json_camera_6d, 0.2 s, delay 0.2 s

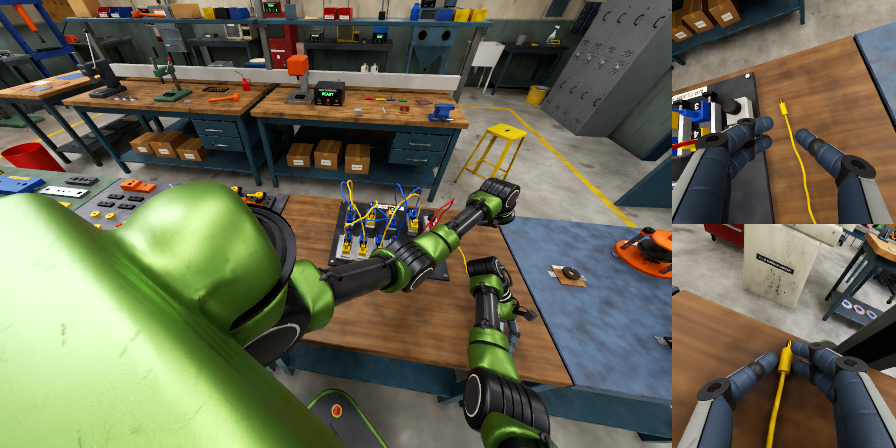R 488 363 644, -5 99 -14, -92 -9 -37, 15, tips 0 -16 145, 12 16 147, -12 16 147. L 516 -13 831, 3 17 98, 88 46 -11, 24, tips 0 21 146, 12 -20 147, -12 -20 147. Base. Head 49 46. Camera 736, 0 -69 -72
{"right": {"position": [0.488, 0.363, 0.644], "rotation": [0.381, -0.112, -0.918, -0.924, -0.095, -0.371], "gripper": 0.015, "thumb": [0.000, -0.016, 0.145], "index": [0.012, 0.016, 0.147], "middle": [-0.012, 0.016, 0.147]}, "left": {"position": [0.516, -0.013, 0.831], "rotation": [0.467, -0.873, 0.141, 0.884, 0.456, -0.108], "gripper": 0.024, "thumb": [0.000, 0.021, 0.146], "index": [0.012, -0.020, 0.147], "middle": [-0.012, -0.020, 0.147]}, "base": [0.000, 0.000, 0.000], "head": [0.856, 0.801]}

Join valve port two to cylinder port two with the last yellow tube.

{"right": {"position": [0.487, 0.366, 0.649], "rotation": [0.383, -0.109, -0.917, -0.923, -0.095, -0.374], "gripper": 0.016, "thumb": [0.000, -0.018, 0.146], "index": [0.012, 0.016, 0.147], "middle": [-0.012, 0.016, 0.147]}, "left": {"position": [0.516, -0.013, 0.831], "rotation": [0.468, -0.873, 0.141, 0.883, 0.456, -0.107], "gripper": 0.024, "thumb": [0.000, 0.021, 0.146], "index": [0.012, -0.020, 0.147], "middle": [-0.012, -0.021, 0.147]}, "base": [0.000, 0.000, 0.000], "head": [0.854, 0.801]}
